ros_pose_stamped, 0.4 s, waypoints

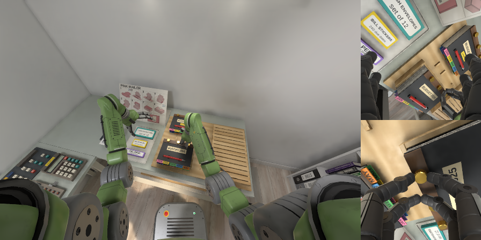R 505 -45 117, 6 9 -99, -83 56 1, 14, tips 18 -15 146, 18 16 146, -18 6 143, -18 -7 143. L 570 240 235, 24 -28 -93, 59 -72 37, 126, tips 18 74 147, 18 -74 147, -18 -74 147, -18 74 147. Base. Camera 111 0 840, 63 -1 -77, -1 -100 0
right_pose: {position: {x: 0.5054, y: -0.0454, z: 0.1175}, orientation: {x: -0.470, y: 0.881, z: 0.028, w: 0.047}}
right_gripper: {position: 0.0144}
right_thumb: {thumb_x: 0.0182, thumb_y: -0.0146, thumb_z: 0.1465}
right_index: {index_x: 0.0184, index_y: 0.0158, index_z: 0.1463}
right_middle: {middle_x: -0.0184, middle_y: 0.0065, middle_z: 0.1427}
right_ring: {ring_x: -0.0184, ring_y: -0.0072, ring_z: 0.1427}
left_pose: {position: {x: 0.5697, y: 0.2402, z: 0.2352}, orientation: {x: 0.924, y: 0.333, z: 0.068, w: 0.175}}
left_gripper: {position: 0.1261}
left_thumb: {thumb_x: 0.0184, thumb_y: 0.0740, thumb_z: 0.1466}
left_index: {index_x: 0.0184, index_y: -0.0741, index_z: 0.1465}
left_middle: {middle_x: -0.0184, middle_y: -0.0741, middle_z: 0.1465}
left_ring: {ring_x: -0.0184, ring_y: 0.0741, ring_z: 0.1465}
base: {forward: 0.0000, left: 0.0000, turn_left: 0.000}

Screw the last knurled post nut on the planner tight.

right_pose: {position: {x: 0.5127, y: -0.0599, z: 0.1178}, orientation: {x: -0.003, y: 0.999, z: 0.000, w: 0.052}}
right_gripper: {position: 0.0000}
right_thumb: {thumb_x: 0.0182, thumb_y: -0.0056, thumb_z: 0.1435}
right_index: {index_x: 0.0184, index_y: 0.0034, index_z: 0.1417}
right_middle: {middle_x: -0.0184, middle_y: 0.0045, middle_z: 0.1420}
right_ring: {ring_x: -0.0184, ring_y: -0.0062, ring_z: 0.1427}
left_pose: {position: {x: 0.5697, y: 0.2403, z: 0.2352}, orientation: {x: 0.924, y: 0.333, z: 0.068, w: 0.175}}
